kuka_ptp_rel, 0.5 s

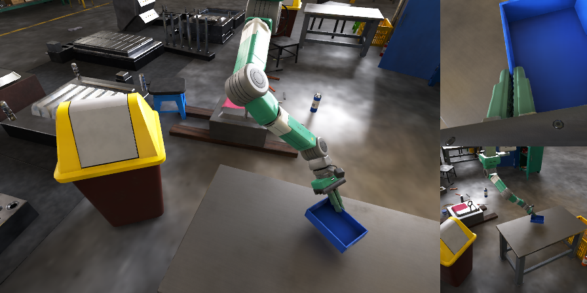R joints 89 76 -134 96 -1 -46 -71, 415 -380 63, 58 -48 -66, -63 -77 0, 4. Torso joints 41. Camera 175 -975 775, -24 71 -67, 94 33 1

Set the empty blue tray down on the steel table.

PTP_REL {A1 0.22, A2 -5.60, A3 1.62, A4 -5.64, A5 -2.84, A6 4.38, A7 -4.16}
GRIP(1.2)
SET_torso({t1 1.5})
